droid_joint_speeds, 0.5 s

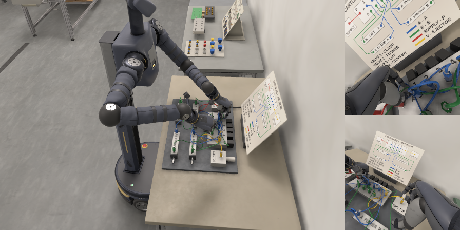R joints 70 93 -82 121 90 -38 22, 441 -331 242, -6 33 -94, 98 17 0, 47, tips 16 5 124, 15 89 124, 6 44 74, -10 40 66, -22 39 60. L joints 36 8 -62 89 2 -85 67, 533 -17 59, 0 0 -100, -99 -11 0, 4, tips 15 -33 125, 16 -61 126, 6 -43 74, -10 -40 66, -22 -39 59. Torso joints 780. Base. Camera 508 -1379 1250, -16 73 -66, 98 17 -4

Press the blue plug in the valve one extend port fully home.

[0.00, 0.00, 0.00, 0.00, 0.00, 0.00, 0.00, 0.51, 0.000, 0.000, 0.000, 0.000, 0.000, 0.000, 0.000, 0.000, 0.000, 0.000, 0.000, 0.000, 0.000, 0.000, 0.000, 0.00, 0.00, 0.00, 0.00, 0.00, 0.00, 0.00, 1.00, 0.000, -0.018, 0.001, 0.004, 0.021, 0.000, 0.000, 0.000, 0.000, 0.000, 0.000, 0.000, 0.000, 0.000, 0.000, 0.000, 0.000, 0.000, 0.000]
